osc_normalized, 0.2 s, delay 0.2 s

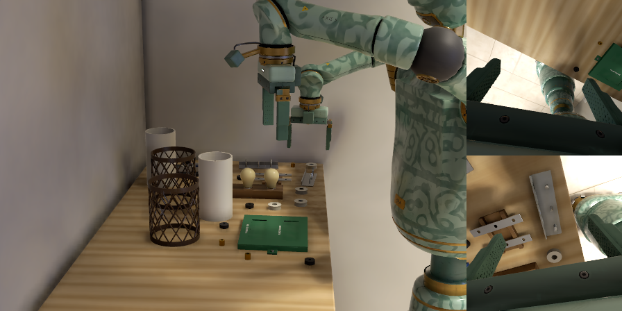R 227 -546 1015, 0 0 -100, -93 36 0, 110. L 517 253 1280, 0 0 -100, 0 -100 0, 110. Base. Camera 802 1509 1593, -15 -95 -28, -99 16 0

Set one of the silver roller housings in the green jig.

[-0.005, -0.001, -0.181, -0.003, 0.006, 0.000, -0.29, 0.000, 0.000, 0.000, 0.000, 0.000, 0.000, -1.00, 0.000, 0.000, 0.000]
